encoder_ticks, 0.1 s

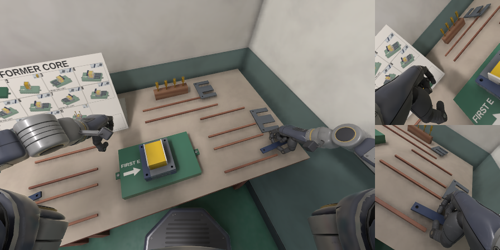R joints 93 82 -114 96 109 -37 -31, 404 -357 10, -9 18 -98, 92 38 -1, 8, tips 18 30 107, 18 62 109, 7 44 65, -10 41 58, -21 41 52. L joints 87 95 -104 132 51 -53 60, 381 269 113, 0 -1 -100, -100 1 0, 27, tips 16 -18 107, 16 -77 108, 6 -44 74, -10 -40 66, -21 -39 60. Torso joints 520. Base. Head 0 55. Camera 104 -1 590, 57 0 -82, 0 -100 0
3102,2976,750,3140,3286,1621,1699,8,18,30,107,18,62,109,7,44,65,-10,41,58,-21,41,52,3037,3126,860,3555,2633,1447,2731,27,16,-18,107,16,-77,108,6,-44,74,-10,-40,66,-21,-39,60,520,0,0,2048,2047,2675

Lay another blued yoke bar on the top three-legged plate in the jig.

3106,2988,763,3149,3291,1611,1707,0,18,37,103,19,54,105,7,44,63,-10,41,56,-21,41,52,3037,3126,860,3555,2633,1447,2731,27,16,-18,107,16,-77,108,6,-44,74,-10,-40,66,-21,-39,60,520,0,0,2048,2047,2675
